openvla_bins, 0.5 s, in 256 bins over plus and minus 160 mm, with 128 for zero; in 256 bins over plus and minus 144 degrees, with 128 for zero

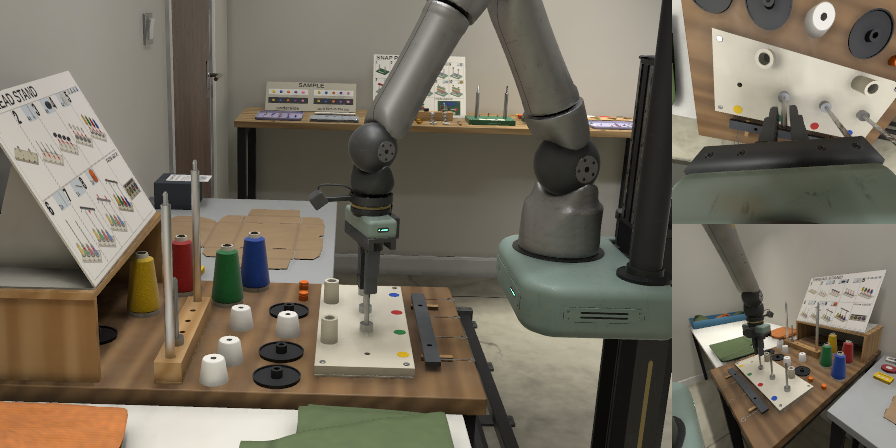R 51 97 1349, -3 96 27, -32 -26 91, 15. Camera 1353, 2 -96 -27

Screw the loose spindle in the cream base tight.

128 128 128 129 74 113 35
